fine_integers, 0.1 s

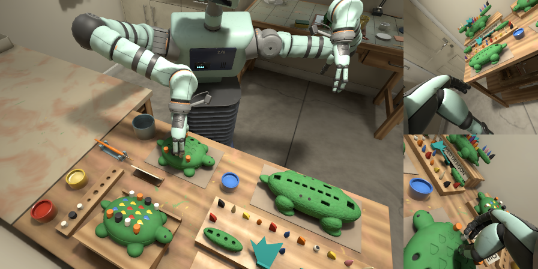R 567 -134 85, 2 0 -100, 97 -25 2, 19, tips 13 22 104, 20 54 104, 5 54 104. L 409 360 206, 0 0 -100, -100 0 0, 81, tips 13 10 103, 18 -89 104, 3 -90 105. Base. Camera 1004 -112 632, -67 6 -74, 7 100 2
56690,-13354,8524,24749,19184,237,1904,1277,2223,10419,2014,5358,10417,522,5416,10397,40927,35964,20607,22204,-22202,-7,8060,1277,1032,10332,1779,-8902,10426,344,-8950,10525,0,0,0

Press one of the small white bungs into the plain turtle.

56574,-13515,8074,24850,19213,-19,2269,1277,2198,10418,2018,5785,10622,528,5687,10606,41055,35889,20631,22201,-22200,-32,8060,1277,1032,10332,1779,-8902,10426,344,-8950,10525,3,4,0
